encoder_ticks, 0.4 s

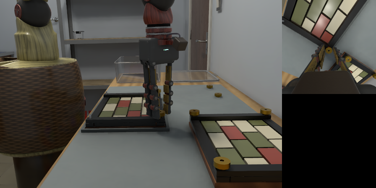R joints 58 27 30 82 0 41 -166, 362 -526 70, 1 0 -100, 95 31 0, 33. Torso joints 255. Camera 140 -1132 268, 26 93 -24, 96 -28 -3
2707,2355,2386,2981,2051,2510,160,33,255

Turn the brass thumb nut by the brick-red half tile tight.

2706,2356,2385,2980,2050,2512,159,13,255
